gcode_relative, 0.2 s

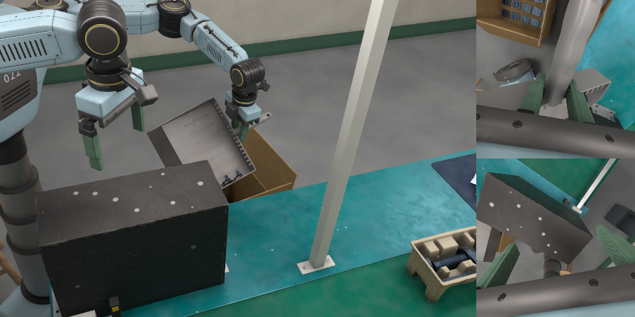R 515 -146 542, 0 0 -100, 0 -100 0, 110. L 524 363 222, -8 3 -100, 83 -54 -8, 30. Camera 945 -646 1060, -29 70 -65, 90 42 5

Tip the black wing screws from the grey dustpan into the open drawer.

T2 G91 G1 X0.0 Y0.0 Z0.0 A0.0 B0.0 C0.0 S0.0
